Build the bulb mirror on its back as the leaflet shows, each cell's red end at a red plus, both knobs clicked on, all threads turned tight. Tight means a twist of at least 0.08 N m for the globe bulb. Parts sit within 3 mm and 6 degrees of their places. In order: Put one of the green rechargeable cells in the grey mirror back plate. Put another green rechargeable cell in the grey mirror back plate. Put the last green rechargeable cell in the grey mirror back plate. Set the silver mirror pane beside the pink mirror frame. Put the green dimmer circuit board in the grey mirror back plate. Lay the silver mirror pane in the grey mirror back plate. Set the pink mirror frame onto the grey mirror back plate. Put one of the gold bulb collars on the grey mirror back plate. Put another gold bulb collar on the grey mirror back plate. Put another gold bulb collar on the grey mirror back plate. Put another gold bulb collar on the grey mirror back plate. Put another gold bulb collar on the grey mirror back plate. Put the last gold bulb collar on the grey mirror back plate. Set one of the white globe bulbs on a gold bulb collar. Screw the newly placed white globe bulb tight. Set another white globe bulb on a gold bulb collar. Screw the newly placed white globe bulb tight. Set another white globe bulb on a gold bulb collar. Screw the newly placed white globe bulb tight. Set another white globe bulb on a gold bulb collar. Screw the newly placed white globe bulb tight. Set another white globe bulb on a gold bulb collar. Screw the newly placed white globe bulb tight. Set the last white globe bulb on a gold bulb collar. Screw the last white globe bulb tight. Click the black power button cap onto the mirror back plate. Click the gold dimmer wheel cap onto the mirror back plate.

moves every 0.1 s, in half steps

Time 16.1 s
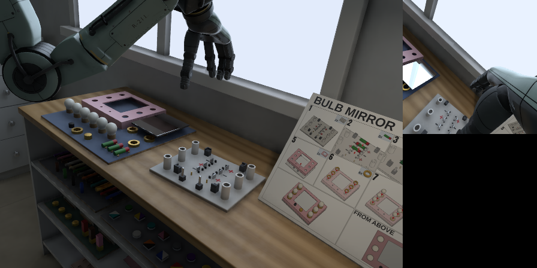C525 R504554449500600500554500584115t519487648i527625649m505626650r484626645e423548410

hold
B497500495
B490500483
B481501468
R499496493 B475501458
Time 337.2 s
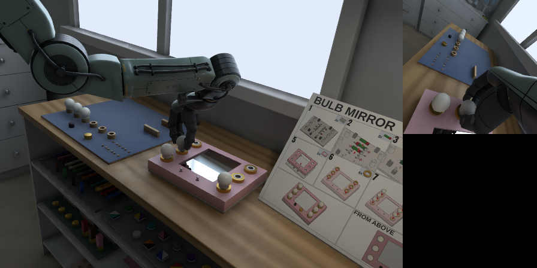C525 R496605462500600500455500589026t519531648i532576650m508576650r487551567e433544409

R498500499500584500500
R498500499501580498500
R498498499501578498500
R498498499501572498500
R497498500500568497500
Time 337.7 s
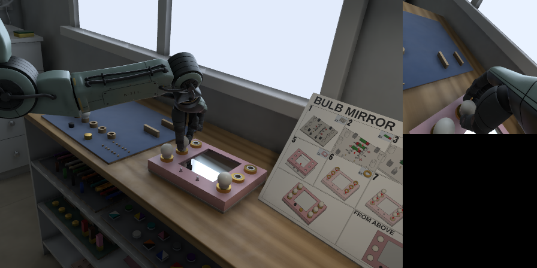C525 R496605462499600500530500596026t519532648i531576650m508577650r487551567e411554402

R497498500498564499500
R497498500500560500500
R497498500500558500500
R497498500498556499500
R497498500498556499500
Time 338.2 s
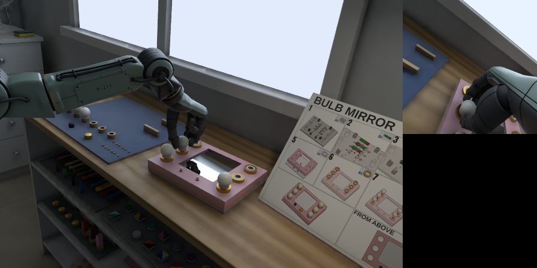C525 R496605462499600500577501563026t519532648i531576650m508577650r487551567e400557400

R497498500498556499500
R497498500498554499500
R499498502498554499500
R499498502498558499500
R497498503498558499500
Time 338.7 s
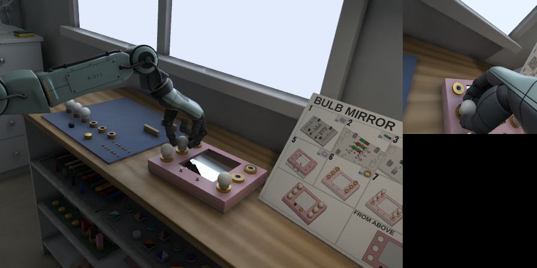C525 R496605462500600501599500514026t519532648i531576650m508577650r487551567e398557402

R497498503499558502500
R499498502499564502500
R499498502497568500500
R497498503497572500500
R497498503499576502500
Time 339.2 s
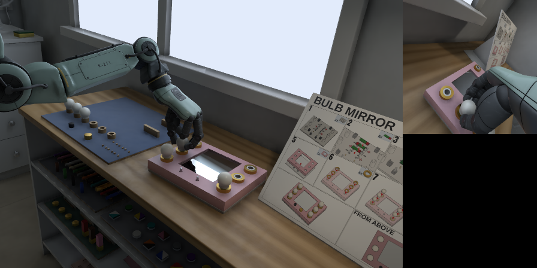C525 R496605462500600501588500453026t519532648i531576651m508577650r487551567e405554412

R499496502499580502500
R500496503499582502500
R499496504499584502500
R500496503499570502500t502508498i499494498m500496498
R500498503499536502500t500501500i500499500m500499500
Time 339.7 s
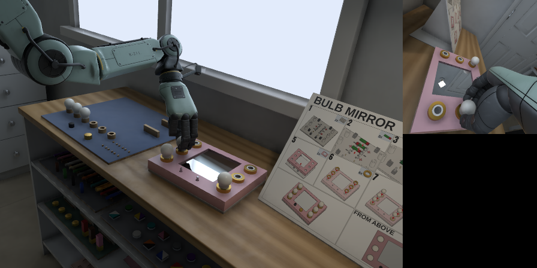C525 R496605462501600501532500405026t519532648i531576650m508577650r487551567e420545428

R500498503499510502500t500499500i500501500m500501500
hold
R499500502t501499500i500501500m500501500
Ri500501500
Rt501496500i500504500m500504500
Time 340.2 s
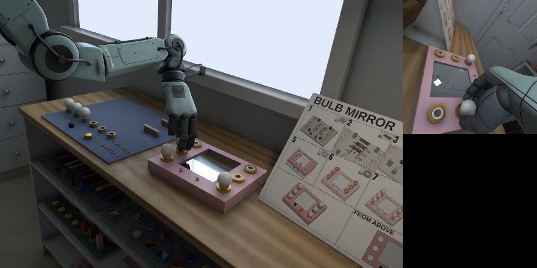C525 R495605462500600500528500404030t519530649i531579651m508579650r487551567e422543430

Rt500499500i499503499m500503499r500499503
Rt500497500i499505499m500505499r500499504
Rt500497500i500505500m500504500r500498507
Rt500498500i500504500r500499507
R500500500500496500500r500499506
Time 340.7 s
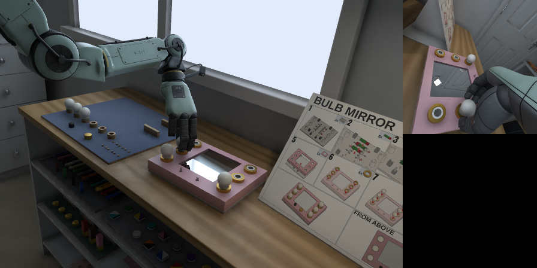C525 R495605462500600500528500404040t519526649i531586650m508585650r487549574e422543430

R500500500500468500500t500501500r500499505
R500500500500436500500
R498500499500420500500
R498500499501416498500
R500500497501418498500
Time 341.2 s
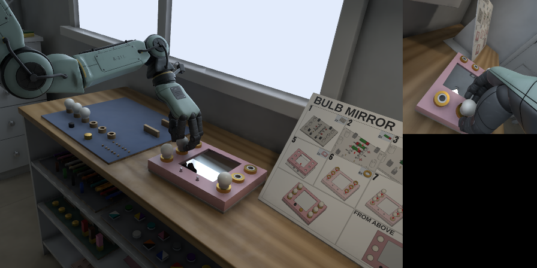C525 R495605462499600500576501435040t519527649i531586650m508585650r487548579e409552418

R501500498501424498500
R500500500501428498500
R498500499501430498500
R498500499501436498500
R501500498501440498500
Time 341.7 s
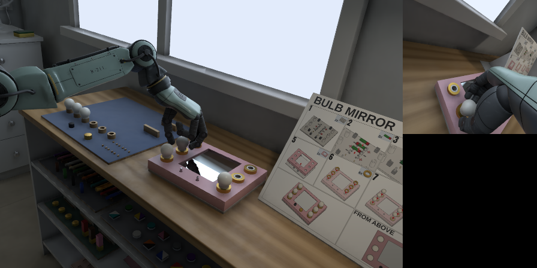C525 R495605462499600499600501498040t519527649i531586650m508585650r487548579e399557404

R501500498501442498500
R501500498503442500500
R500500500503444500500
R500500500501446498500
R500500500501446498500
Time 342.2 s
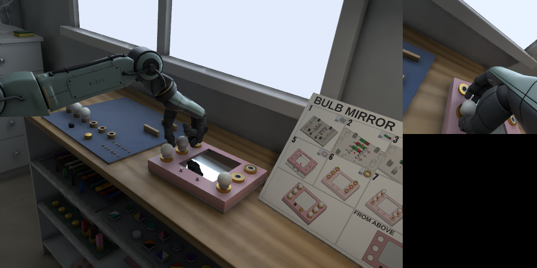C525 R495605462500600500586500551040t519527649i531586650m508585650r487548579e398557400

R501500498502444501500
R501500498502444501500
R501500498502444501500
R500500500499440502500
R500498500500436500500
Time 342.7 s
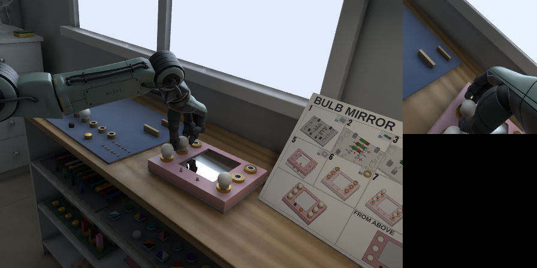C525 R495605462500600500546500589040t519527649i531586650m508585650r487548579e406556401

R501500498502434501500
R501500498500430503500
R500500500499426502500
R502500501499422502500
R500500500499416502500
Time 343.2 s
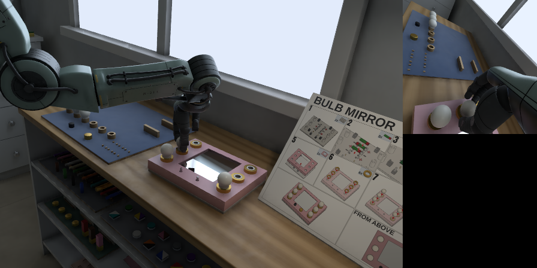C525 R495605462501600500478500597040t519527649i531586650m508585650r487548579e425549406

R501498498499414502500
R501498498499416502500
R500498500499418502500
R499498502499418502500
R499498502497418500500
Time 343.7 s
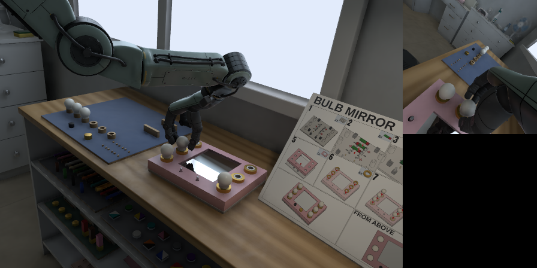C525 R496605462500600502414499551040t519527649i531586650m508585650r487548579e446533418

R498498499497426500500
R498498499496458502500
hold
hold
R500498500t500502500i500497500m500498500
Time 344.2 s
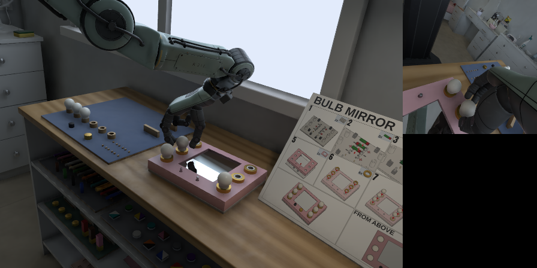C525 R495605462499600500402499518040t519527649i531586650m508585650r487548579e453524425

Rt500505500i500495500m500495500
Ri500495500
Rt500504500i500495500m500495500
Rt500499500i500495500m500495500
Ri500495500m500495500
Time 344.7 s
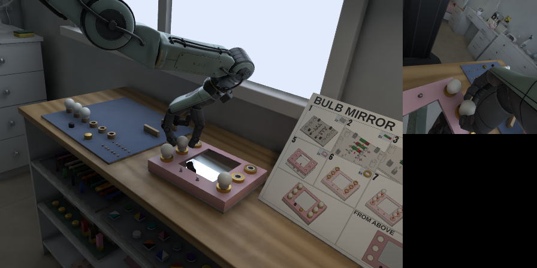C525 R495605462499600500402499519030t519530649i531579650m508579650r487548579e453523425

Ri500495500m500495500
Rt501505499i500498499m500499499
Rt501511498i499497498m500497498r500500498
Rt501516497i499495498m500495497r500500496
Ri499494498
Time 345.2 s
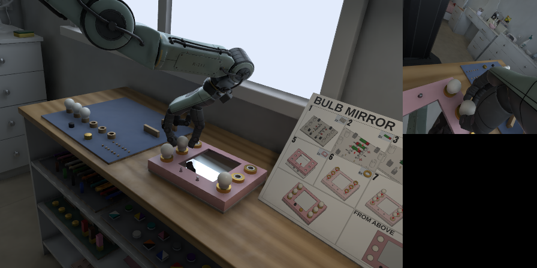C525 R495605462499600500402499519027t519531648i531577650m508576649r487548577e453523425

Ri499493498m500494498r500500496
Rr500500497
Rr500500497
Rr500501497
hold
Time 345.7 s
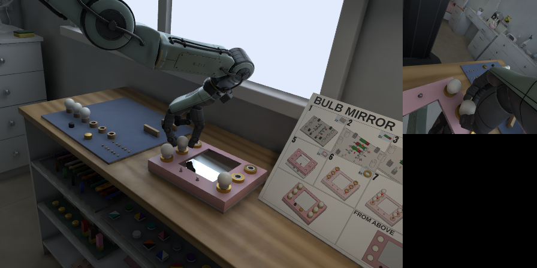C525 R495605462500600500402500519026t519532649i531577649m508576649r487549572e453523425

Rr500501497
hold
R498498499r500501497
hold
hold
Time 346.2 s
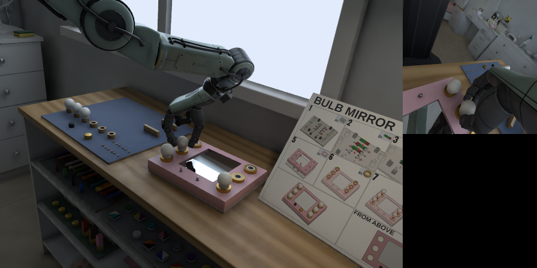C525 R495605462500600500402500519026t519531649i531577649m508576649r487550568e453524425

R498498499500536500500r499502499
R500498500500572500500
R498498499501582498500
R498498499501582498500
R498498499502584501500
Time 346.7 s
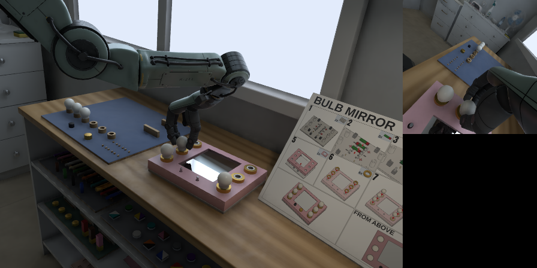C525 R495605462500600499429501570026t518532649i531577649m508577650r486552567e441538414

R498498499502586501500
R498498499501586498500
R498498499501584498500
R498498499501580498500
R497498500501576498500
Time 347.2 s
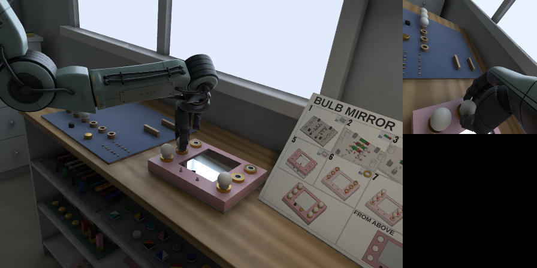C525 R496605462499600500502500600026t518532649i531577649m508577650r486552567e419551404

R497498500501572498500
R497498500500568500500t503513497
R497498500500564500500
R497496500500560497500
R497496500500558497500
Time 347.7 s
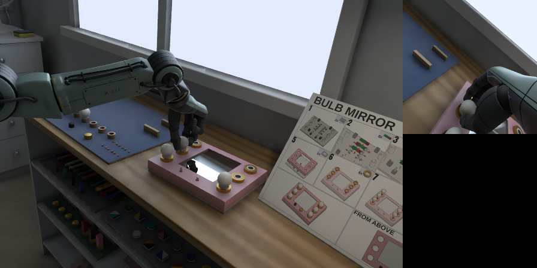C525 R496605462499600500561500579026t518532649i531577650m508577650r486552567e403556400

R497496500500558500500
R497496500500556500500
R499496502498556499500
R497496503498556499500
R497496503500556497500
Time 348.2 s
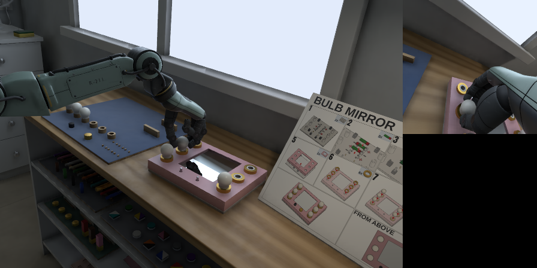C525 R496605462499600500594501535026t519532649i531578650m508577650r486552567e397557400

R499496502498556499500
R499496502500556500500
R497496503500558500500
R497496503497564500500
R499496502497568500500
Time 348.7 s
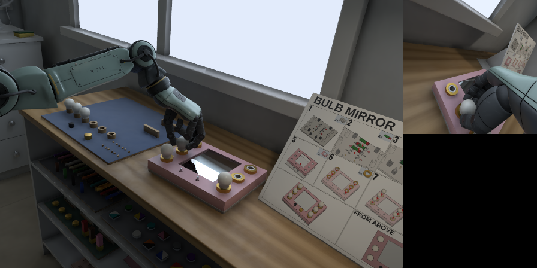C525 R495605462500600501598500478026t519532648i531578650m508577650r486552567e401556407

R500496503500572500500
R500496503499576502500
R500496503499580502500
R500496503499582502500
R500496503499584502500
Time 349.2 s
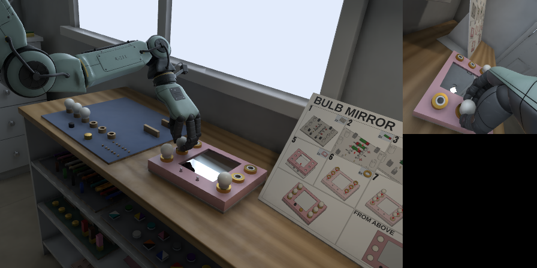C525 R495606462500600501557501418026t520532649i531578650m508577650r486552567e414549422

R500496503497570500500t501508498i500495499m500496498
R500496503499536502500t500501500i500499500m500499500
R500498503t500499500i500501500m500501500
hold
R499498502499500502500t501499500i500501500m500501500
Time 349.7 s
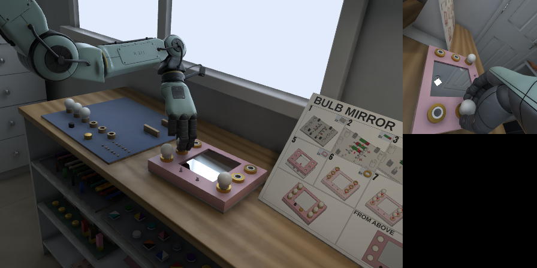C525 R495606462500600501528501404029t519530649i531579650m508579650r486552567e422543429

Ri500501500
R502500501500500500500t500497500i499503500m500503500
Rt500499500i499501500m500500499
Rt500497500i500503500m500504499
Ri500503500m500505500r500498505
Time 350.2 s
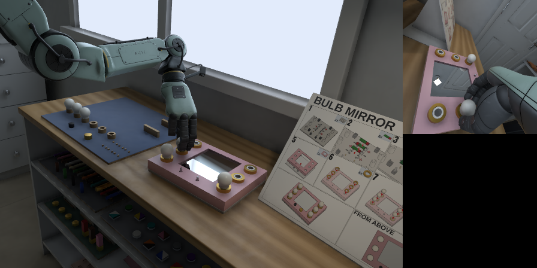C525 R495605462500600500528500404034t519529649i530582650m508581649r486552567e422543430

Ri500503500r500499506
Ri500502500r501499506
Rr501499506
Rr500499505
R498500499500474500500r500498505
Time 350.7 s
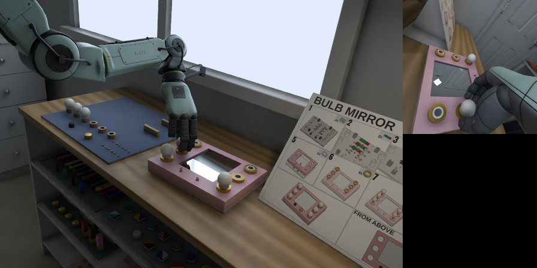C525 R495605462500600500528500404039t519527649i531585650m508586650r487550576e422543430

R500500500500440500500
R498500499501422498500r500499502
R498498499501418498500
R498500499501418498500
R500500500501422498500
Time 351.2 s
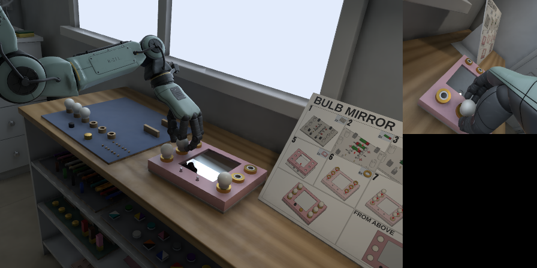C525 R495605462499600500583501444040t519527649i531585650m508586650r486548580e407553415

R500500500501426498500
R501500498501430498500
R500500497501434498500
R500500500501440498500
R500500500501442498500
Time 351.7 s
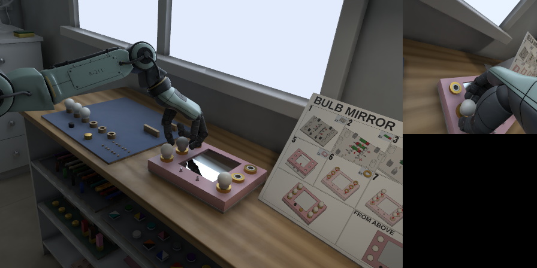C525 R495605462499600499600501507040t519527649i531585650m508586650r486548580e398557403

R501500498503442500500
R501500498503444500500
R500500500501446498500
R500500500501446498500
R501500498502444501500
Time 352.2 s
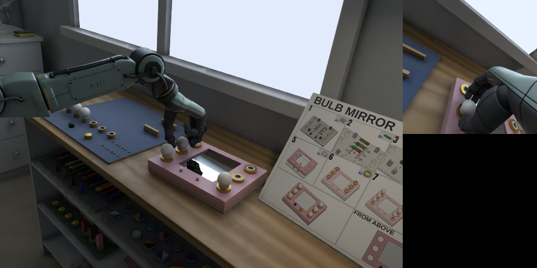C525 R495605462501600500581500558040t519527649i531585650m508586650r486548580e398557400

R501500498502444501500
R502500501502444501500
R500500500502442501500
R501498498500438500500
R501500498499436502500
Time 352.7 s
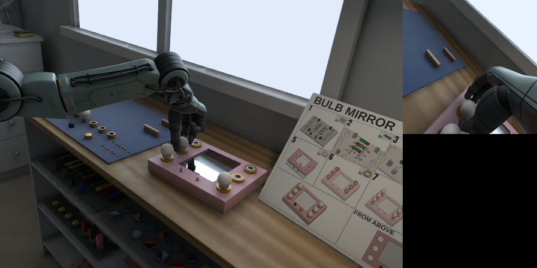C525 R495605462501600500537500593040t519527649i531585650m508586650r486548580e408555401

R500500500499430502500
R500500500500424503500
R500500500500422503500
R501500498499418502500
R501498498499416502500
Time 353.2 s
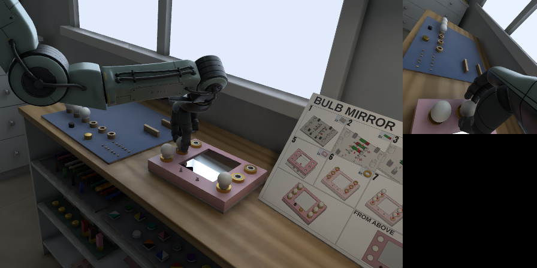C525 R495606462501600500465500594040t519527649i531585650m508586650r486548580e429547407

R500498500499416502500
R500498500499416502500
R500498500499416502500
R500498500497418500500
R499498502497424500500
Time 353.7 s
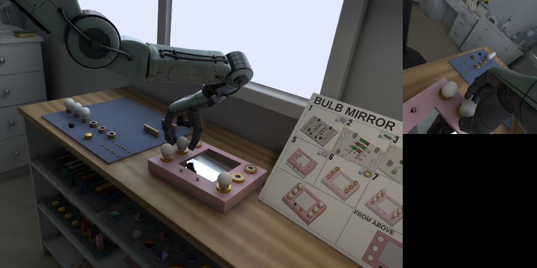C525 R495606462500600501408500539040t519527649i531585650m508586650r486548580e449530420

R499498502497452500500
hold
R498498499
Rt500502500i500498500m500498500
Rt500505500i500495500m500495500
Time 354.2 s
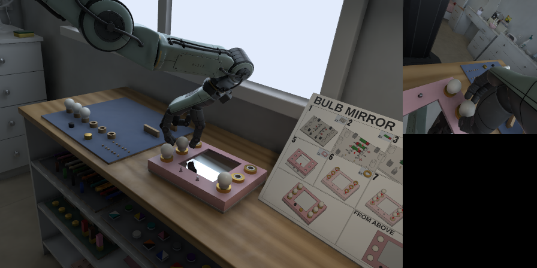C525 R495605462500600501402500519039t520527649i531585650m508585650r486548580e453524425

Rm500495500
Rt500505500i500495500m500495500
Rt500499500i500495500m500495500
Ri500495500m500495500
Ri500499500m500495500
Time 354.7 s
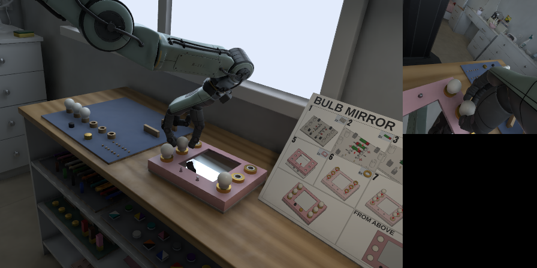C525 R495605462500600500402500519030t520529649i531578650m508578650r486548580e453524425

Rt500508499i500499499m500499499
Rt501514497i499497498m500498498r500500497
Ri499496499r500500496
R500500500500506500500m500496498
R498500499500536500500t501510498i500495499r500500497
